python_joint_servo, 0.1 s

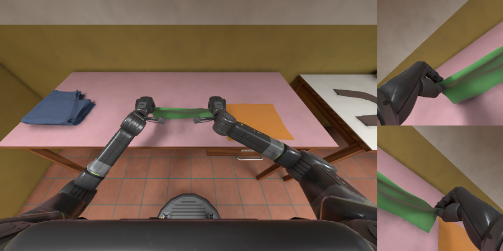R joints 42 34 -61 108 -12 -67 71, 563 -119 928, 55 0 -84, 84 0 55, 0, tips 16 42 124, 22 53 127, 2 47 124, -13 47 121, -28 49 109. L joints 21 29 -29 110 -7 -55 44, 563 193 927, 55 0 -84, -84 0 -55, 0, tips 16 -39 125, 22 -50 126, 5 -49 125, -13 -47 122, -27 -49 109. Torso joints 327. Base. Head 0 52. Camera 76 0 1411, 61 0 -80, 0 -100 0
right.servo_j([0.738, 0.587, -1.065, 1.889, -0.206, -1.164, 1.233])
right.gripper.move(0.000)
right.move_thumb(0.016, 0.042, 0.124)
right.move_index(0.022, 0.053, 0.127)
right.move_middle(0.002, 0.047, 0.124)
right.move_ring(-0.013, 0.047, 0.121)
right.move_little(-0.028, 0.049, 0.109)
left.servo_j([0.367, 0.505, -0.504, 1.926, -0.124, -0.955, 0.764])
left.gripper.move(0.000)
left.move_thumb(0.016, -0.039, 0.125)
left.move_index(0.022, -0.050, 0.126)
left.move_middle(0.005, -0.049, 0.125)
left.move_ring(-0.013, -0.047, 0.122)
left.move_little(-0.027, -0.049, 0.109)
torso.move(0.327)
base.move(0.000, 0.000, 0.000)
head.move(0.000, 0.901)

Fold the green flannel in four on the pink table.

right.servo_j([0.695, 0.603, -1.080, 1.922, -0.293, -1.161, 1.278])
right.move_thumb(0.020, 0.080, 0.103)
right.move_index(0.018, 0.028, 0.114)
right.move_middle(0.005, 0.041, 0.119)
right.move_little(-0.027, 0.050, 0.109)
left.servo_j([0.302, 0.506, -0.492, 1.961, -0.190, -0.920, 0.794])
left.move_thumb(0.021, -0.078, 0.103)
left.move_index(0.018, -0.028, 0.114)
left.move_middle(0.005, -0.040, 0.119)
torso.move(0.326)
head.move(0.002, 0.900)
